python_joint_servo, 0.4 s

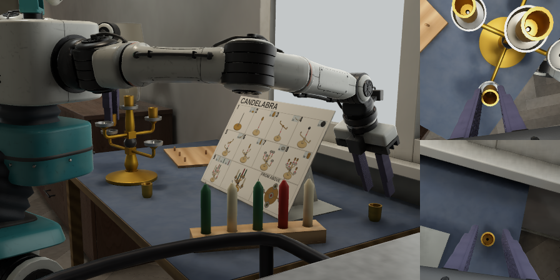R joints 101 84 -112 74 -89 54 7, 498 -649 79, 42 -12 -90, -27 -96 0, 44. L joints 112 40 -104 106 -74 86 171, 436 169 177, 0 0 -100, -95 -31 0, 29. Torso joints 258. Base. Camera -581 -980 401, 78 59 -19, 60 -80 0
right.servo_j([1.767, 1.463, -1.962, 1.300, -1.553, 0.938, 0.123])
right.gripper.move(0.044)
left.servo_j([1.957, 0.704, -1.820, 1.847, -1.286, 1.498, 2.978])
left.gripper.move(0.029)
torso.move(0.258)
base.move(0.000, 0.000, 0.000)

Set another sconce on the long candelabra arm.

left.servo_j([1.952, 0.727, -1.826, 1.858, -1.296, 1.495, 2.967])
left.gripper.move(0.000)
